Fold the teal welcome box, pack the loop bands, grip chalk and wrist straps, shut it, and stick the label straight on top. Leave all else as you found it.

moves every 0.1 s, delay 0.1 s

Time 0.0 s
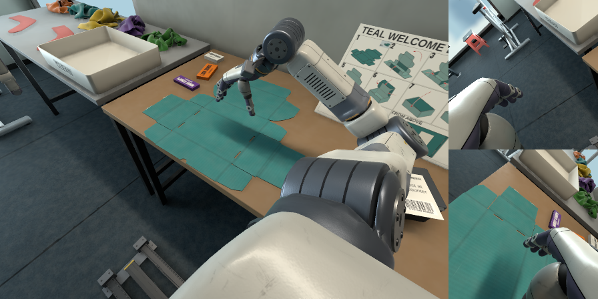C548 R506596380500600500421500561096t515488623i521606624m504606625r487607622l472604602e588587331 L401551337500600500579500439096t515512623i521394624m504394625r487393622l472396602e400535247 E448548

hold
R500498500 L500498500
R500494500e500494500 L500494500e500494500
R500488500e500487500 L500488500e500487500
R500481500e500481500 L500481500e500481500
R500476500e500478501 L500476499e501478500
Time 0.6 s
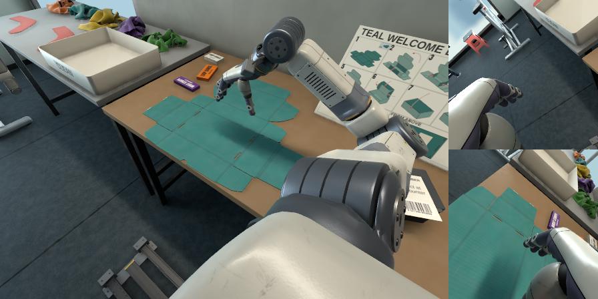C548 R506596380500600500421500561096t515488623i521606624m504606625r487607622l472604602e588586331 L401550337500600500579500439096t515512623i521394624m504394625r487393622l472396602e401534247 E448548

R500473500e499476502 L500473500e502476501
R500475500e499477501 L500475500e501476500
R500476500e500477500 L500476500e500476500
R500477500e500477500 L500477500e500477500
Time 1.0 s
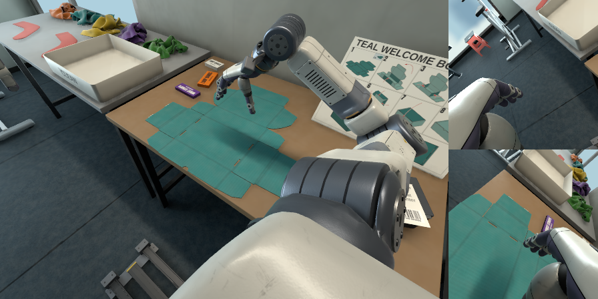C548 R506594380500600500421500561096t515488623i521606624m504606625r487607622l472604602e588587332 L401549337500600500579500439096t515512623i521394624m504394625r487393622l472396602e401534248 E448548

R500477500e500477500 L500477500e500478500
R500477500e500477500 L500477500e500477500
R500477500e500477500 L500477500e500477500
R500479500e500479499 L500479500e500478500
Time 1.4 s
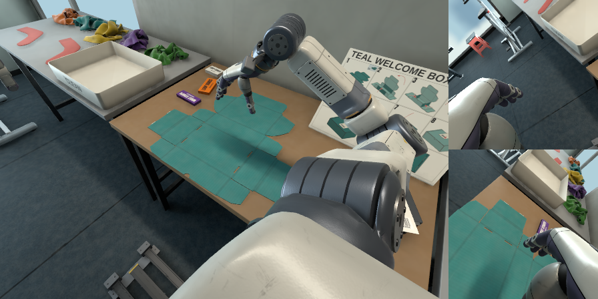C548 R506594380500600500421500561096t515488623i521606624m504606625r487607622l472604602e588587332 L401549337500600500579500439096t515512623i521394624m504394625r487393622l472396602e401534248 E448548

R500479500e500478499 L500479500e500479500
R500478500e500477500 L500478500e500477500
R500478500e500477500 L500478500e500478500
R500478500e500478500 L500478500e500478500
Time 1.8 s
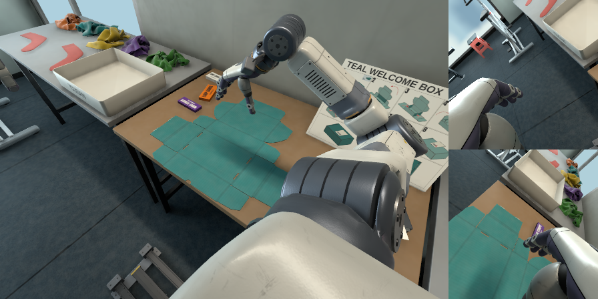C548 R506594380500600500421500561096t515488623i521606624m504606625r487607622l472604602e588587332 L401549337500600500579500439096t515512623i521394624m504394625r487393622l472396602e401534248 E448548

R500478500e500478500 L500478500e500478500
R500479500e500479500 L500479500e500478500
R500479500e500479500 L500480500e500479500
R500483500e500481498 L500483500e499481500
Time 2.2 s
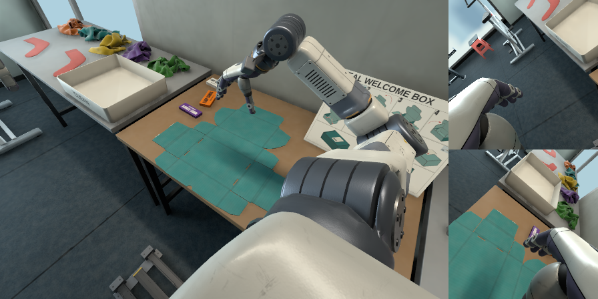C548 R506594380500600500421500561096t515488623i521606624m504606625r487607622l472604602e588587332 L401549337500600500579500439096t515512623i521394624m504394625r487393622l472396602e401534248 E448548

R500488500e501484497 L500488500e498485499
R500495500
L500499500
hold
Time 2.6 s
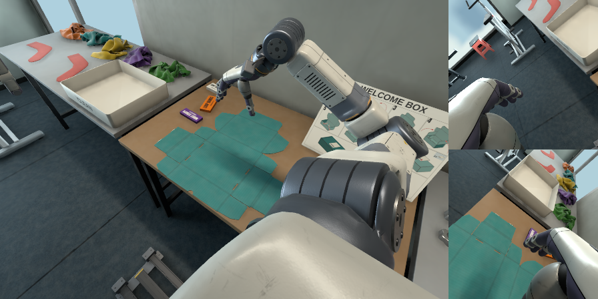C548 R506596380500600500421500561096t515488623i521606624m504606625r487607622l472604602e588587332 L401551337500600500579500438096t515512623i521394624m504394625r487393622l472396602e400535247 E448547

hold
hold
hold
B501500498
B502500494
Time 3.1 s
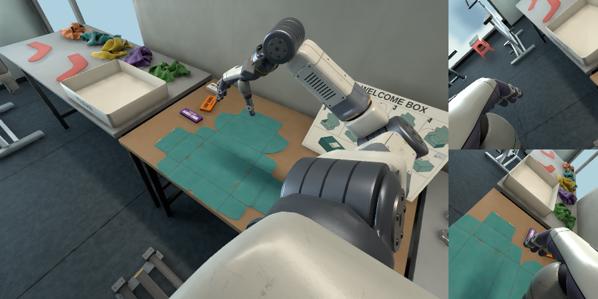C548 R506596380500600500421500561096t515488623i521606624m504606625r487607622l472604602e588587332 L401551337500600500579500439096t515512623i521394624m504394625r487393622l472396602e400535247 E448548

B505500487
B508500479
B512500472
B515501465
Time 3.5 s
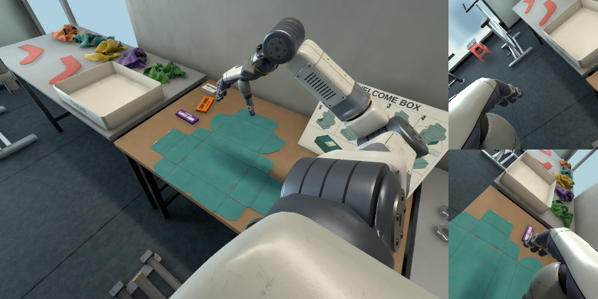C548 R506596380500600500421500561096t515488623i521606624m504606625r487607622l472604602e588587332 L401551337500600500579500439096t515512623i521394624m504394625r487393622l472396602e400535248 E448548

B518501458
B521502452
B525503446
B528504441
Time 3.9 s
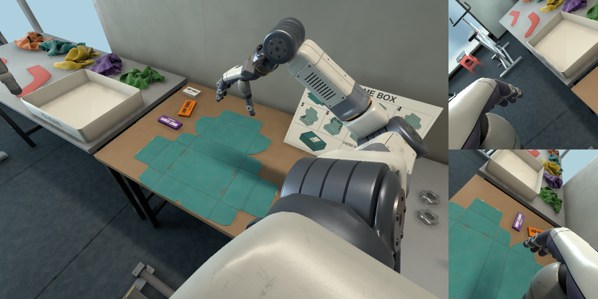C548 R506596380500600500421500561096t515488623i521606624m504606625r487607622l472604602e588587332 L401551337500600500579500439096t515512623i521394624m504394625r487393622l472396602e400535247 E448548

B530506436
B532508431
B535511426
B537514423
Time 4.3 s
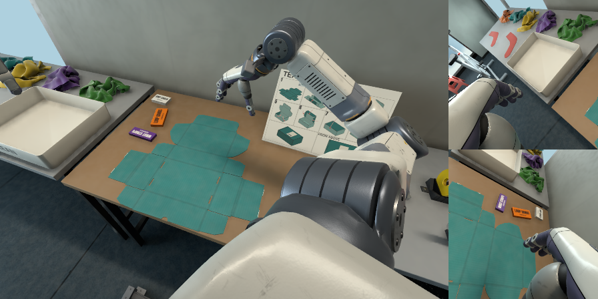C548 R506596380500600500421500561096t515488623i521606624m504606625r487607622l472604602e588587331 L401551337500600500579500439096t515512623i521394624m504394625r487393622l472396602e401535247 E448548

B540516419
B540519417
B540523415
B539525414
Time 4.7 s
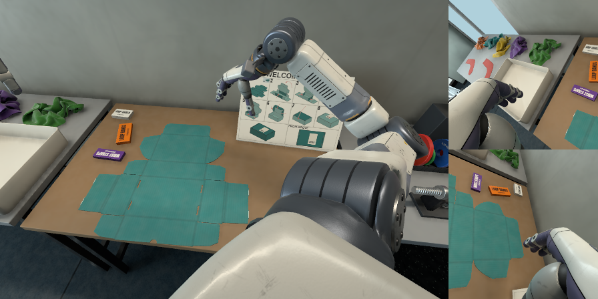C548 R506596380500600500421500561096t515488623i521606624m504606625r487607622l472604602e588587331 L401551337500600500579500439096t515512623i521394624m504394625r487393622l472396602e401535247 E448548

B538528414
B536531413
B534533412
B531534415
